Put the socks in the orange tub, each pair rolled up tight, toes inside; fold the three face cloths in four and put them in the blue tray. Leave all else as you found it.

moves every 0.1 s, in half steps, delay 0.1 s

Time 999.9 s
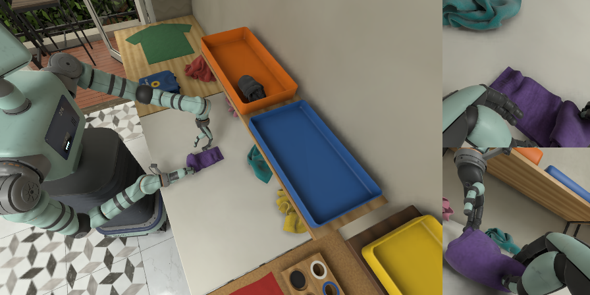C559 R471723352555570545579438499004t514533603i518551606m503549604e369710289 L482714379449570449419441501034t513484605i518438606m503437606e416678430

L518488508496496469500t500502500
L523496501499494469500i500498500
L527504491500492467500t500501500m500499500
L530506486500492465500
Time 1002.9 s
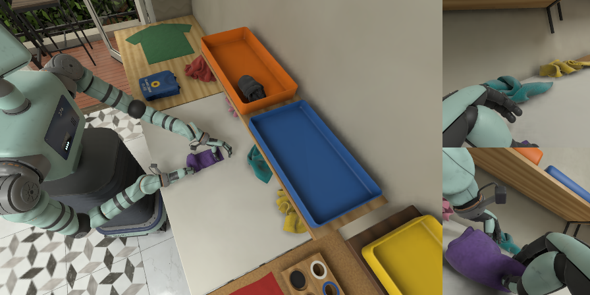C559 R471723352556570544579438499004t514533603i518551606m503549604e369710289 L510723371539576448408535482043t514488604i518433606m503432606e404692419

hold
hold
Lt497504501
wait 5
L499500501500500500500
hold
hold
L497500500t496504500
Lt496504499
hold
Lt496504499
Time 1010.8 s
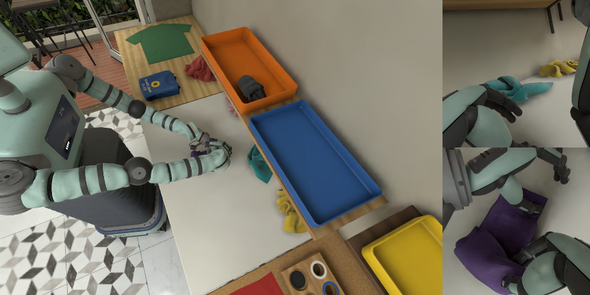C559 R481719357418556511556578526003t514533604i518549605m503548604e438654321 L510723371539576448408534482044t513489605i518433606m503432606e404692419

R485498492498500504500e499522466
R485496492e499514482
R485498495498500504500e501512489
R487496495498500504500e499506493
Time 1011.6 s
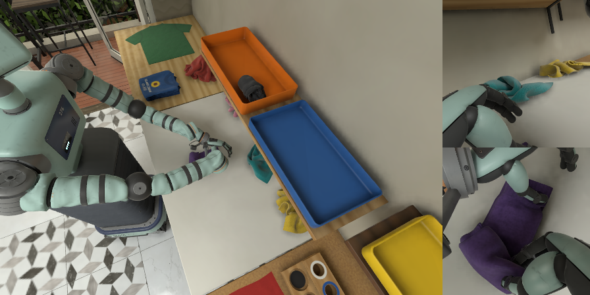C559 R477720355415552510553581525003t514532604i518549605m503548604e438661311 L510723371539576448408534482044t513489605i518433606m503432606e404692419

R490496495
R490496495497500503500
R489496497
R489496497
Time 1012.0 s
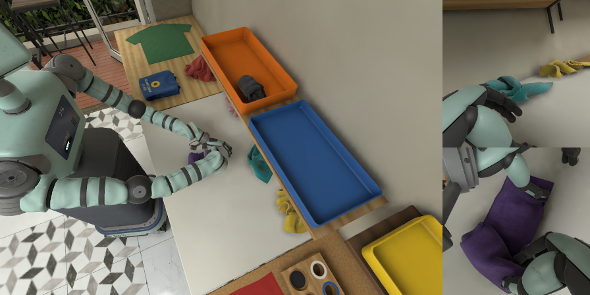C559 R476720354414551509551582524003t513532604i518549605m503548604e438662309 L510723371539576448408534482044t513489605i518433606m503432606e404692419

hold
hold
R496498498 Lt497502499
hold
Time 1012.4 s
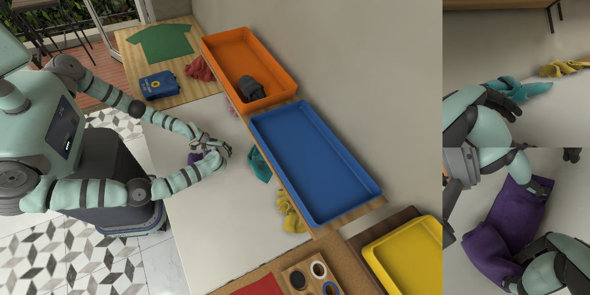C559 R475720354414551509551582524003t513532604i518549605m503548604e438663307 L510723371539576448408534482044t513489605i518433606m503432606e404692419

hold
hold
R494494500
R493494498
hold
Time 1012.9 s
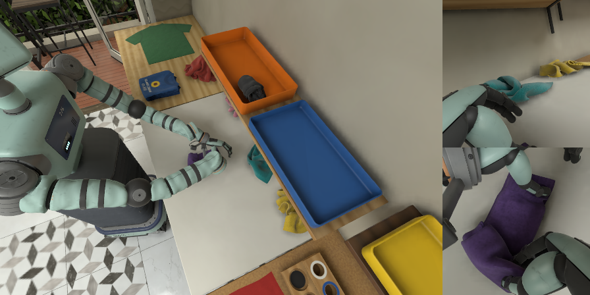C559 R475720354414551509551582524003t513532604i518549605m503548604e438664306 L510723371539576448408534482044t513489604i518433606m503432606e404692419

Lt497501501
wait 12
Lt497502499
hold
hold
hold
L491486502
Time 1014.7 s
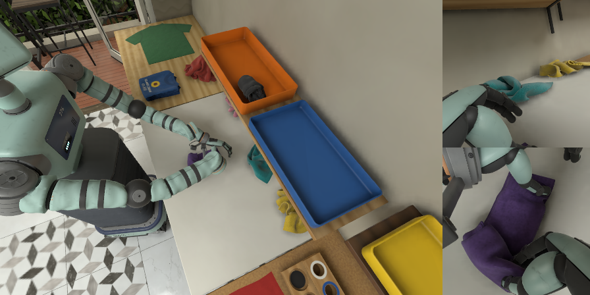C559 R475720354414551509551582524003t513532604i518549605m503548604e438664306 L510723371539576448408534482044t513489604i518433606m503432606e404692419

L487472506
L483464508t500500501
L477462507t502501501i500497500m500498500
L454466509504496496500e468518524
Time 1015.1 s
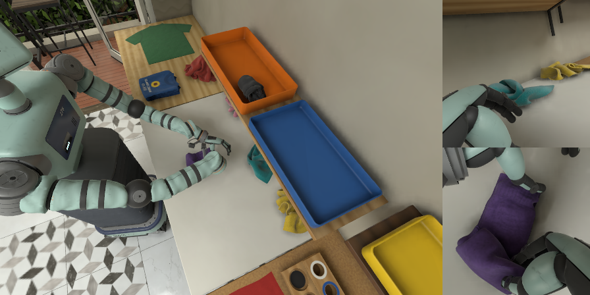C559 R475720354414551509551583524003t513532604i518549605m503548604e438664306 L508719372539576448408534482045t510491604i518433606m503432606e402694421

L430470510508490490500t502501500i500497500m500497500e447528534
L417472510508488490500t501503500i500497500m500496500e437530535
L415472510508488490500i500497500e431532519
L415472510509490489500t500504500i500496500m500496500e425534501
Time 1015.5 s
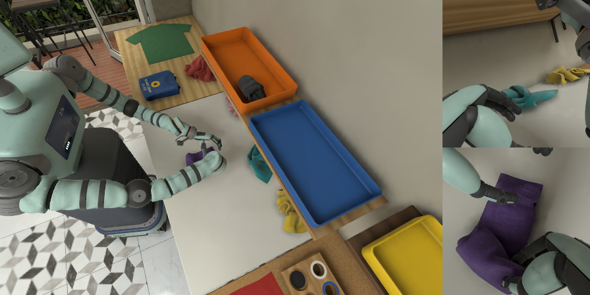C559 R474720354414551509551583524003t513532604i518549605m503548604e438664306 L495712375546576454411540478050t512492605i518430606m503429606e391700427

L418476505509490489500t500502500i500498500m500499500e425530492
L431492487508492490500e446520495
L443510470507494493500t500499500i500502500m500501500e469510501
L451518464509496495500t500496500e481504503
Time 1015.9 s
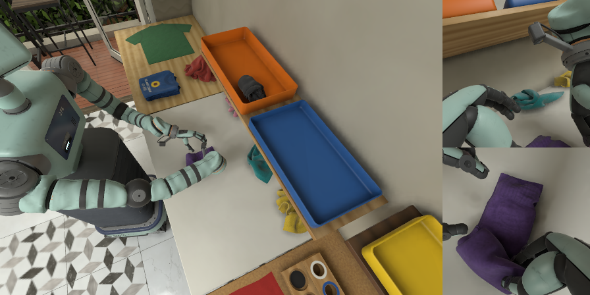C559 R474719354414551509551583524003t513532604i518549605m503548604e438664306 L478708375555575462416548474056t512495605i518427606m503427606e376706427

L454518464509496495500t500499500i500501500m500502500e482504495
L452516462509498495500t500498500i500501500e483504494
L455516463509498495500t501493500i500504500m500504499e483506491
L473518473506498492500t500498500i500501500m500501500e489504488
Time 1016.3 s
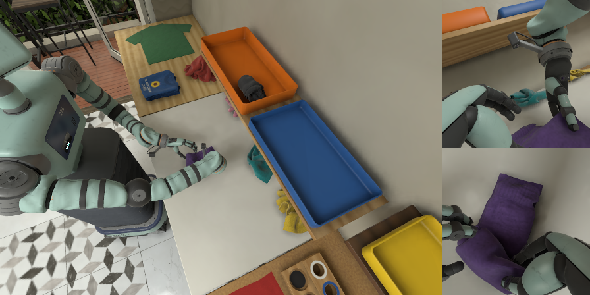C559 R474720354414551509551583524003t513532604i518549605m503548604e438664306 L468712368559575469419553475052t512493605i518428606m503428606e371707427

L494518481505500490500t500497500i500502500m500501500
L503516486503500489500
L503516489503500489500t500501500i500500499
L502514493500500497500t500503500i500499500m500499500
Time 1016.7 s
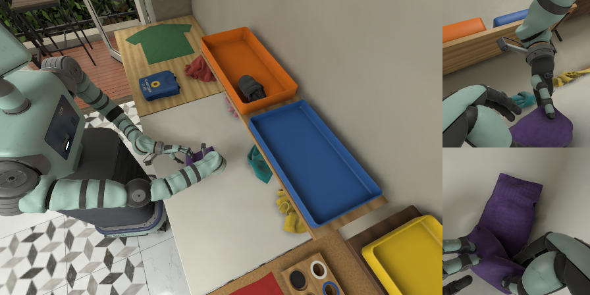C559 R474720354414551509551583524003t513532604i518549605m503548604e438664306 L466717363565571473424560476046t513489605i518431606m503430606e369708424

L502510496497500506500t500502500i500499500m500500499
L501508499497500508500
L503508500498500510500
L503508500498502510500t500495500i500503500m500502501
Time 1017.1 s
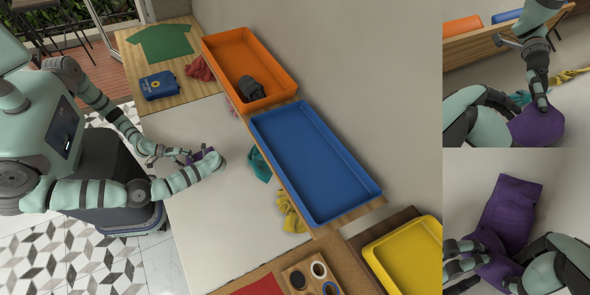C559 R474720354414551509551583524003t513532604i518549605m503548604e438664306 L466720362564572472423559475049t513491605i518430605m503430605e369708423

L503508500497500508500t500499500i500502500m500502501
L503506500497500508500t500498500i500502500m500501501
L504502502t500493499i500505499m500503499
L504500502498500504500t500497500i500504500m500504500
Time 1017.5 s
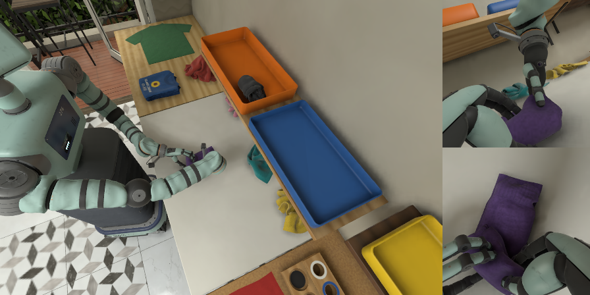C559 R474720354414551509551583524003t514532604i518549605m503548604e438664306 L467722362558576470419553475045t513489605i518431605m503431606e370708422

L503502503500500506500t500496500m500503500
L503502503500500506500t500499500
L504502502498500504500t500497500i500505500m500505500
L504500502498500504500
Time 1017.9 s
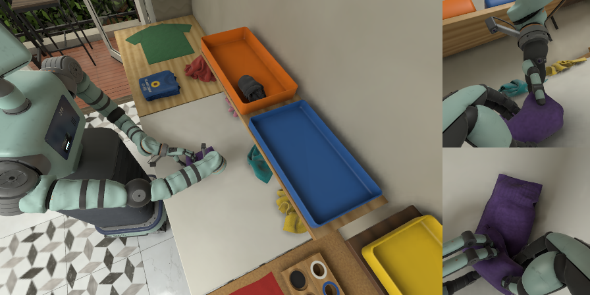C559 R474720354414551509551583524003t514532604i518549605m503548604e438664306 L468723363556577470417550475038t513484605i518434605m503434605e371708422

L503500500498500504500t500496500i500505500m500505500
R497496500501500501500i499489496 L503500500500500500500i500505500m500505500
L503500500502500493500t500495499m500502499
L503500500503500489500t500488497i499508498m500504499
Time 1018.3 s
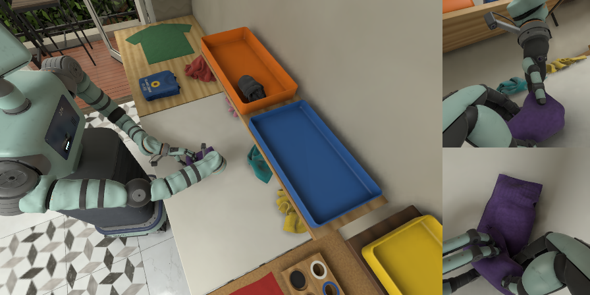C559 R474720354414550509551583524003t514532604i518550605m503548604e438663307 L469723363554578469416548474030t513482605i518439605m503439605e372707422

L501500501503500489500t501483495i499511497m500506498
L501500501503500489500
L503500500503500489500i500508498e507498505
L503500500503500489500t500492498m500504500
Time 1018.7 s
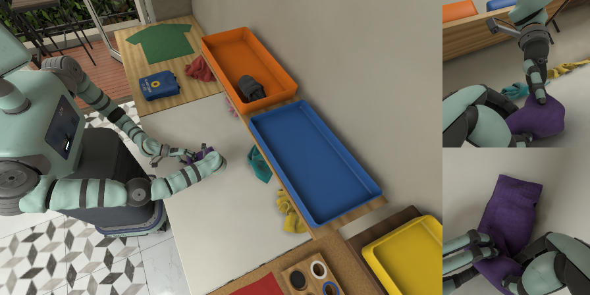C559 R474720354414550510551583524003t514533604i517550605m503548604e438663307 L470723363560574471420555475015t514472602i517444604m503443604e372707422

L503500503503500489500t500492498i500507498
R496496498i500489496 L503500503503500489500t500491498
L501500501505500490500i500508499m500505499
L501500501t500490497
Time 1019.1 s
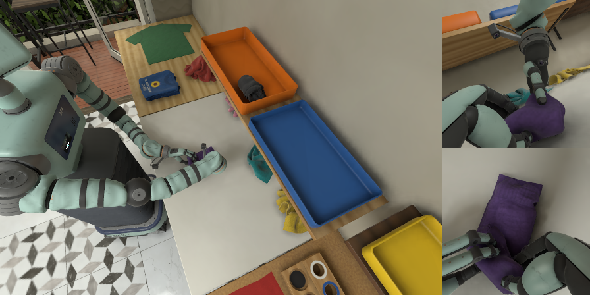C559 R474719354414550510551583524003t514533604i517550606m503548604e438663307 L471723363566570473425562476014t514471602i518445604m503444605e372707423

Li499509498
Lt500489497m500505498
Rt500513495i499489496
hold
Li500509498m500505499
Li500509497
hold
Rt500509497i499492497m500499500 Lt500488496i500510497m501506498
R494494500t499501499i500497499m500502501
R493492498t499493500i500503499m500506501
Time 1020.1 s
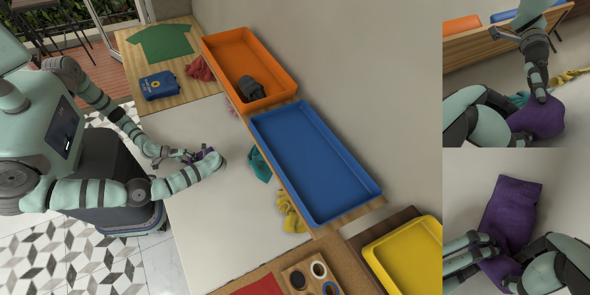C559 R474720354414550510551583524004t514533604i518550606m503548604e438663307 L471723364568569474426564477013t514471603i518447605m503445605e372707423

Rt498494500i500501499m500504501 Li499509497
R496494498t498490501i500505500m500507501
R496494496t499494500i500503500m500503500
R508490482t500494500i500507500m500506500
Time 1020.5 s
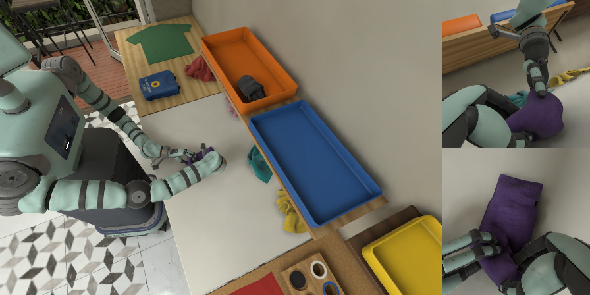C559 R474719354414550510551583524015t513526604i518554605m503553605e438664305 L471724364568569474426564477012t514471603i518447605m504445605e372707423

R521488467t500499500i500503500m500502500
R526486460t500496500i500506500m500505500
R526486463500500497500t500497500i500502500m500503500 L500498500499500501500
R521484473506504486500t500496500i500502500m500504500 L501492501495500513500
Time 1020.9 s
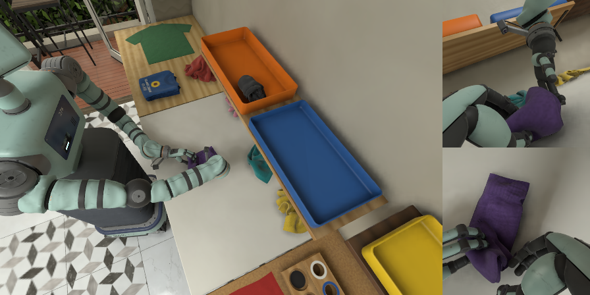C559 R478717348414550510551583524025t512521604i518560605m503558605e439661305 L471724364568569474427564477012t514471603i518447605m504446605e372707423

R516484482515510475500 L503488503492498527500
R513484485518512470500t500497500i500501500m500502500 L504488502490498534500
R512484486518512470500i500502500m500502500 L506486500488500535500e526494496
R512482489518510470500t500498500m500502500 L504486502488500535500e538490503
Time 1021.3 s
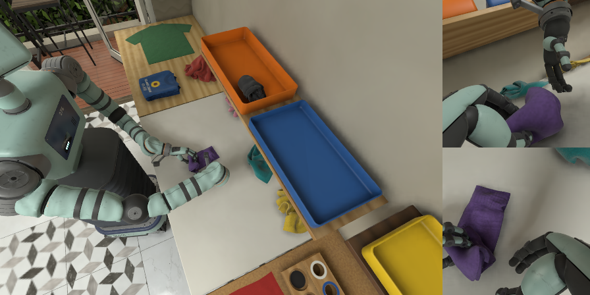C559 R483715343424562519564571528032t512517604i518562605m503562605e437665291 L472722364556577470417549473012t514471603i518447605m504446605e374707422

R513484491518510470500t500498500i500502500m500502500 L506488503488500535500e545484508
R515486489518512470500m500502500 L506488503488500535500e548482508
R515486492520510471500t500498500i500502500 L504488502488500535500e548480508
R513492502518506473500i500501500 L506490503488498535500e549478509
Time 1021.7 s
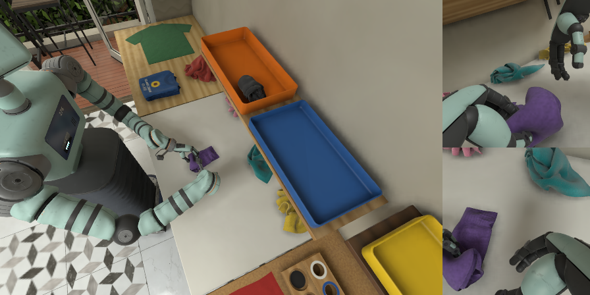C559 R487712341442574534581550530036t512515604i518564605m503564605e432671278 L473721364534587463408524470012t514472603i518447605m504447605e382704423

R511500512515500472500i500501500 L506490503487498536500e549474509
R509502519514498474500 L504492504487500536500e549474509
R510502520514498474500m500501500 L506492503488500535500e549472509
R510504520514498474500 L506494503488500535500e549468509
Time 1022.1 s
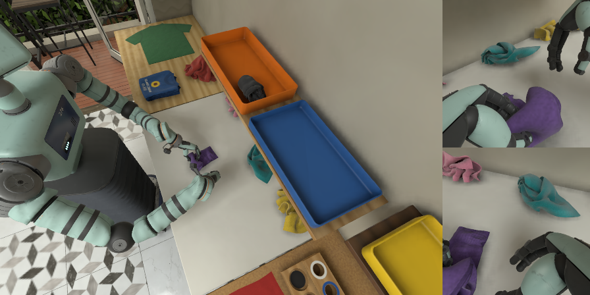C559 R491712343459580544590528533038t512514604i518565605m503565605e427677275 L474720364511589456405496469012t513472604i518448604m504447604e392699425

R511504517515498475500t501499500i500501500 L507494505488500535500e548466511
R511502517515498475500 L504496504488500535500e540470502
R511502517514498474500 L503498503488498535500
R509504519514498474500 L504498502486498535500
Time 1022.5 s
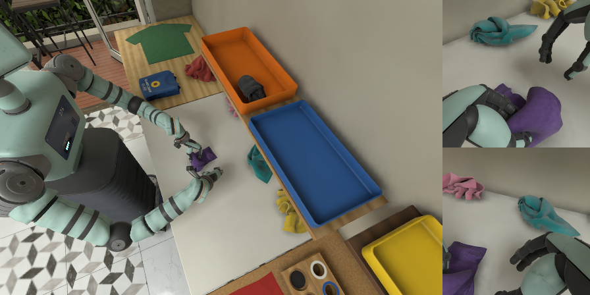C559 R495714347473581552593507537040t513513604i518566605m503566605e422682276 L474719365487585449410468470012t513472604i518448604m504447604e402693426

R511504517514498474500t500499500m500501500 L504498502486500535500e536472495
R510504520514498474500 L506498503487500533500
R510504520514498474500i500501500 L505500506490500534500
R509504519514498474500 L503500503488500535500e536464492
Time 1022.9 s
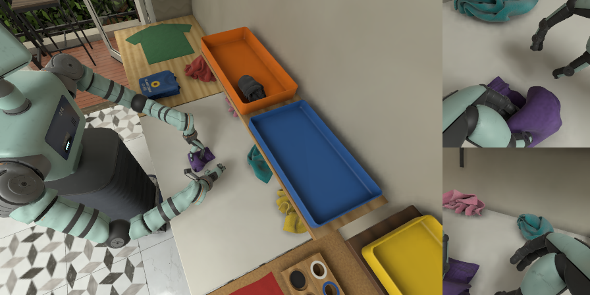C559 R498715352488579560591484538041t513513604i518566605m503566605e419687279 L475719365467573441422443473012t513472604i518448604m504447604e409687424

R509502516512498475500 L504500502487498533500e540458496
R505500509508500485500 L504498504487498533500
R498500504503500494500 L504498504489500532500
R499496501 L501498501493500520500
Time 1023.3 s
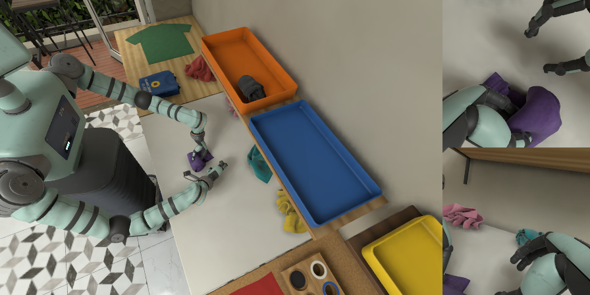C559 R501716355500575567587466537041t513512604i518567605m503567605e416691283 L476719365450557434440423479012t513472604i518448604m504447604e416680422

hold
hold
hold
hold
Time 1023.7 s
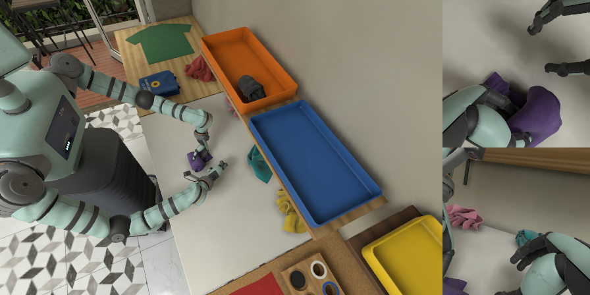C559 R501716355501574567586466537041t513512604i518567605m503567605e416691283 L476719365445550433447417481012t513472604i518448604m504447604e418677420

hold
hold
R499498501
hold
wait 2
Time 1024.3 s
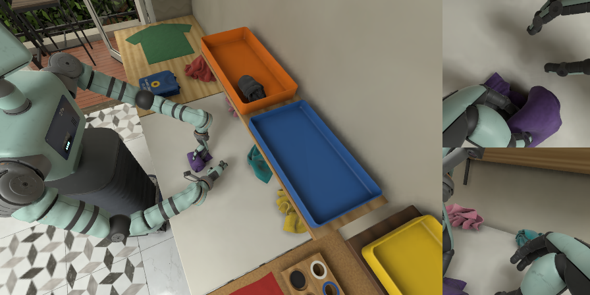C559 R501716355501574567586466537041t513512604i518567605m503567605e416691284 L476719365445550433447417481012t513472604i518448604m504447604e418677420

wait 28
R499502520500490503500
R498506537501482504500
R499508544500478506500
R499510544500478506500
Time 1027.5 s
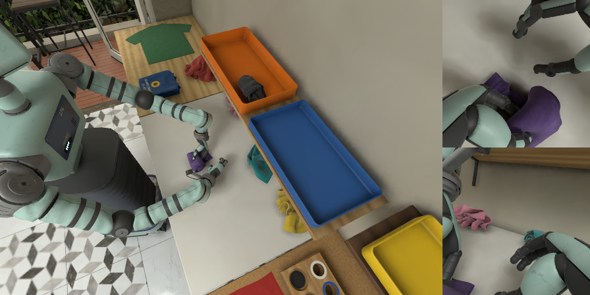C559 R501718360493574567583468545042t513512604i518567605m503567605e419689287 L476719365445550433447417481012t513472604i518448604m504447604e418677420

R498510542500478506500
R497508541498478504500
R491506535500480503500
R487506528501484504500
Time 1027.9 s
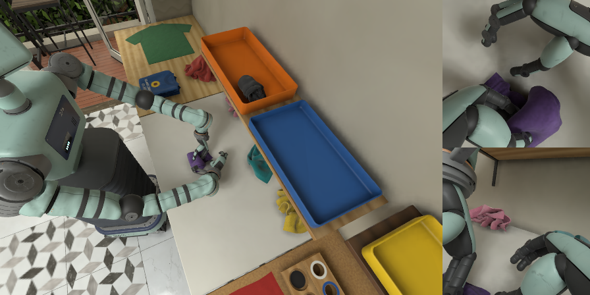C559 R501721370479573565576471558042t513512604i518567605m503567605e426682299 L476719365445550433447417481012t513472604i518448604m504447604e418677420

R485508525501486504500
R483508520501488504500
R487504512500492503500
R490500504
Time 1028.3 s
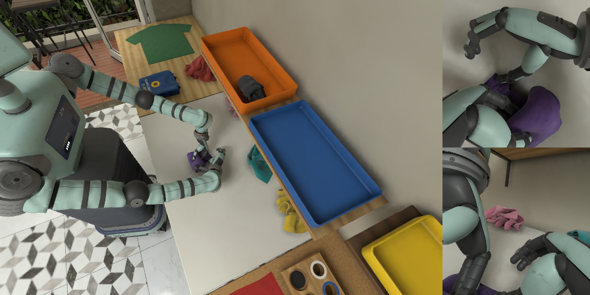C559 R498723375470571563570472565042t513512604i518567605m503567605e431674309 L476719365445550433447417481012t513472604i518448604m504447604e418677420

R493498498
R494498497
hold
hold
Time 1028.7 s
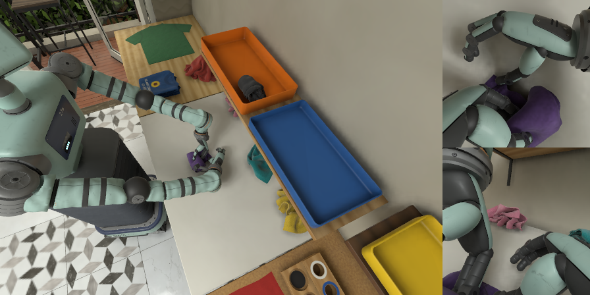C559 R498724375469572563570472566041t514513604i518567605m503567605e433671311 L476719365445550433447417481012t513472604i518448604m504447604e418677420

Rt499499500 L493498498
R493496498 L489498497
Rt498499500 L487496498
Rt498498500 L487496498
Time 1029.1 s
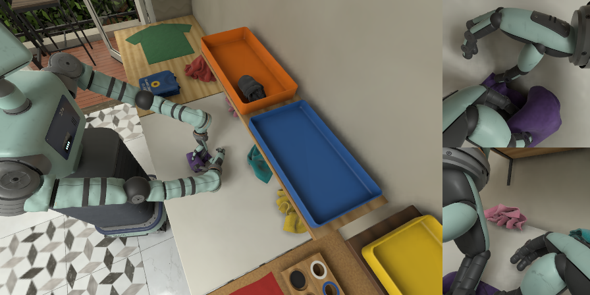C559 R498724375469572562570473566041t514513604i518567605m503567605e433671311 L475719365445550433447417481012t513472604i518448604m504447604e418678421

L489498497
L489498497
L489498497
Rt497498501 L492496497499500501500
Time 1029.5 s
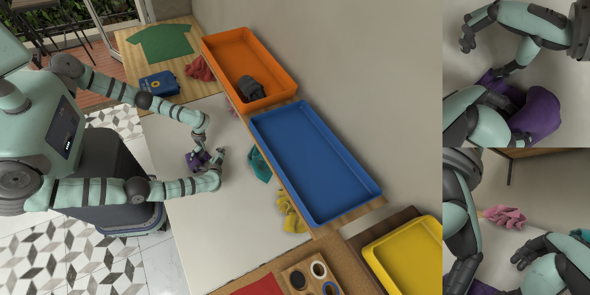C559 R498724375469572562570473566041t514513604i518567605m503567605e433671311 L473720364445550433447417481012t513472604i518448604m504447604e416680422

L492496497
L490498498499500501500
L490498498
Rt497497499 L490496498
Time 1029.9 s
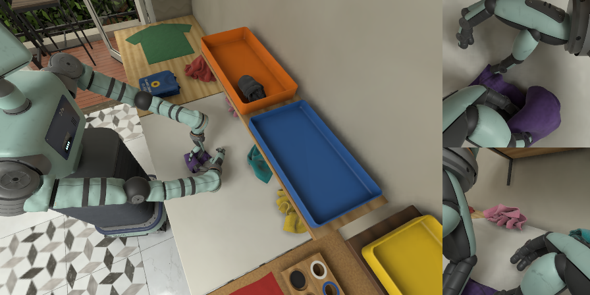C559 R498724375469572562570473566041t514513605i518567605m503567605e433671311 L472720364445549433448417482012t513472604i518448604m504447604e415681422

L490496498500500503500
Rt496497499 L492496497
hold
hold
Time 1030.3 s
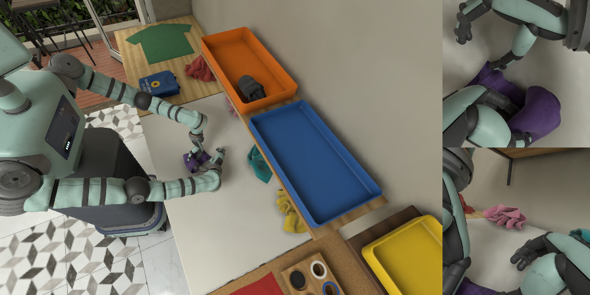C559 R498724375469572562570473566042t513511604i518567605m503567605e433671311 L470719363445549433449416482012t513472604i518448604m504447604e415681422

L497498500
Rt496499500
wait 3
Rt495499500
hold
Rt495500500
hold
R494496497t495498500i500502500m500502500
R498486489t495497500 Lt501486495
R501474480t495496499i500503500m500503500
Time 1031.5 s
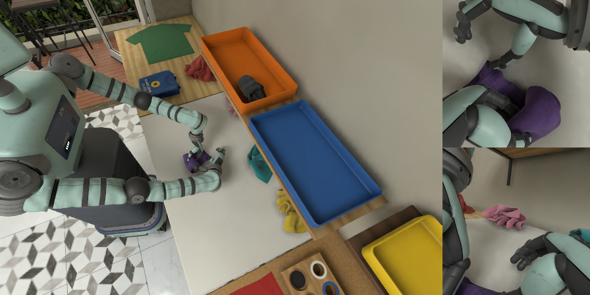C559 R498724375469572562570473566044t512511605i518567605m503567605e433671311 L470720363445549433449416482012t513472604i518448604m504447604e415681422

R501466477t499496499i500503500m500503500
R500466476501502499500t503498500i500503500
R490468463500510494500t504498500i500503500m500503500
R478472452499516487500
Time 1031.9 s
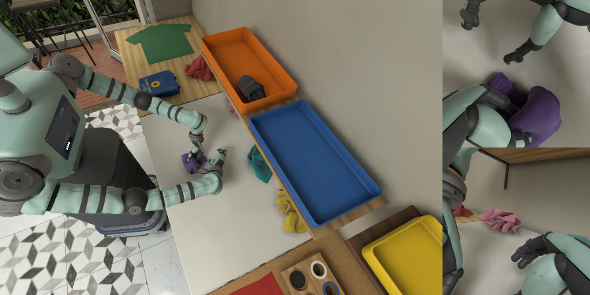C559 R499718369471572563571472565051t510507604i518571605m503571605e430677303 L470720363445549433449416482011t513472604i518448604m504447604e415681422

R468474448501520486500t502497500i500503500m500504500
R468474448499522487500t501498500m500502500
R470474449499522487500t500496500i500504500m501504500 L497496500
R471476451501520486500t500498500i500502500m501502500
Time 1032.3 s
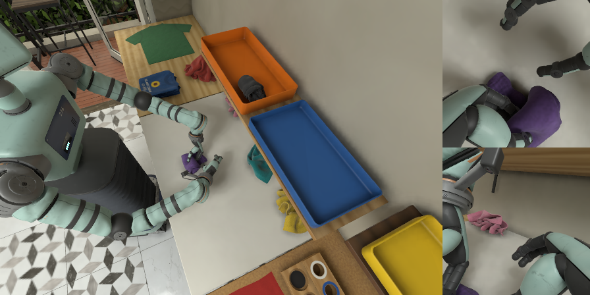C559 R494713358489575565577466554056t513505604i518574605m503574605e418689285 L470720363445549433449416482012t513472604i518448604m504447604e415681422

R473476449499520484500t500495500i500504500m500504500
R471478453498520486500t500498500i500502500m500502500
R461492476496520493500t500496500i500504500m500504500
R452508498494518497500t500498500i500502500m500502500
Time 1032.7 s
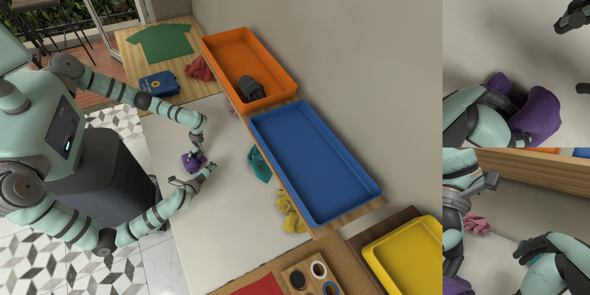C559 R488709348507577564581458542063t513501604i518578605m503577605e406695273 L470719363445549433449416482012t513472604i518448604m504447604e415681422

R450514508492514497500t500497500i500503500m500503500
R449514509490514498500t500498500m500502500
R449514509492516500500t500497500i500503500m500503500
R453514508492514500500
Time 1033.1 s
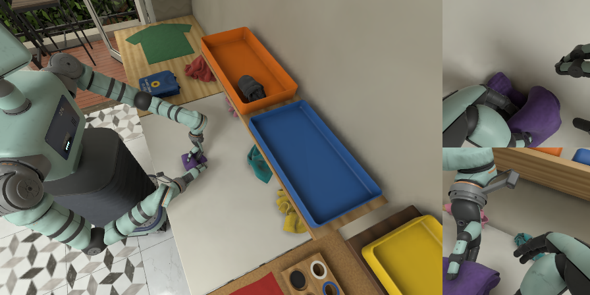C559 R477712349515580558585459534070t512498604i518581605m504580605e393702274 L470720363445549433449416482012t513472604i518448604m504447604e415681422

R468516510496508498500
R487518512
R497518514
R497518514499500499500t500501500
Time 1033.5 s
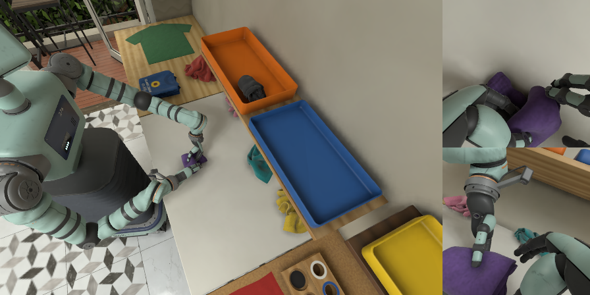C559 R472716351519581555586459530074t512496604i518583605m504582605e384706279 L470719363445549433449416482012t513472604i518448604m504447604e415681422

R498512510500500500500i500499500m500499500
R498508504500500503500t500502500i500498500m500498500
R500508503498500504500t500505501i499497501
R500508503t500502500i500498500m500498500
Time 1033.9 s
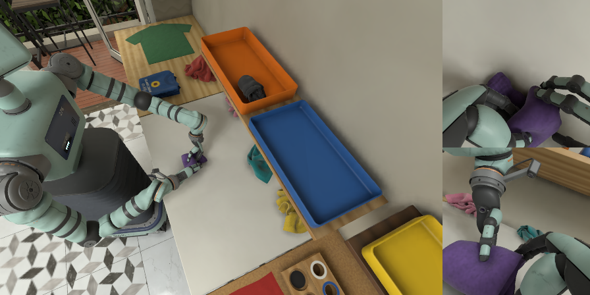C559 R472720353518582555587461530071t512498604i518581605m504581605e384706281 L470719363445549433449416482012t513472604i518448604m504447604e415681422

R500508503497500503500t500504500i500498500m500499500
R499506501t500508500i500496500m500498500
R499504501500500503500t500502500i500498500m500497500
Rt500502500m500498500
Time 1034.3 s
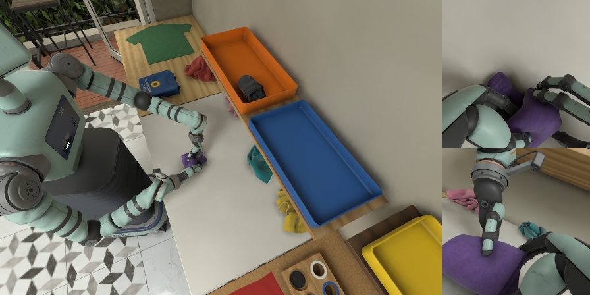C559 R472722353517583554587463531062t513504605i518578606m504579605e384706282 L470720363445549433449416482011t513472604i518448604m504447604e415681422

R500498500t500507500i500496500m500496500
R500498500t500504500i500497500m500496500
R500500500m500495500
Rt500502500i500497500m500495500
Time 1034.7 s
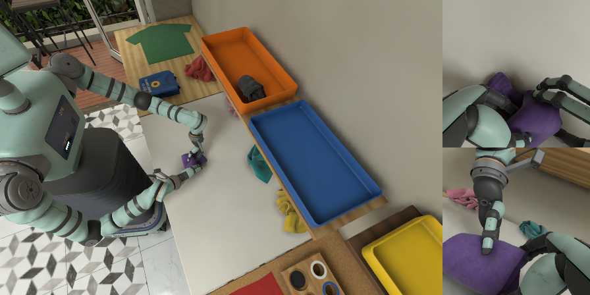C559 R473722353516583554588463531054t513508605i518575606m504575605e385706282 L470720363445549433449416482011t513472604i518448604m504447604e415681422

R499498501m500495500
R500498503t500503500i500495500m500495500
R500500503t500503500i500497500m500495500
R500500500500500497500t500503500i500495500m500495500
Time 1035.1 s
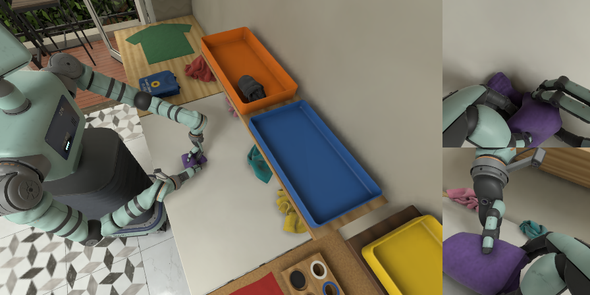C559 R473723353516583554588463531047t513510605i518571606m504569605e385706282 L470720363445549433449416482011t513472604i518448604m504447604e415681422

R499498499502500493500t500504500m500495500
R497498500503500492500i500494500m500495500 Li500508498
R497498500503500489500t500504500m500495500
R497498500505500487500t500504500i500494500m500495500
